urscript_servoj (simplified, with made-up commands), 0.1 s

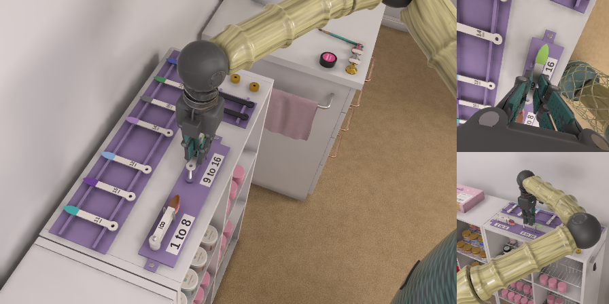R joints 107 26 82 105 105 85 -31, 671 45 70, 0 0 -100, -95 -33 0, 13. Torso joints 558. Camera 289 515 862, 33 -51 -79, -77 -63 9
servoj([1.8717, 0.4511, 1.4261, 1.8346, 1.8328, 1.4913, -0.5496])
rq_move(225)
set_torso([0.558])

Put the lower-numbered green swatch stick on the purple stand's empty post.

servoj([1.8699, 0.4505, 1.4233, 1.8365, 1.8305, 1.4874, -0.5391])
rq_move(240)
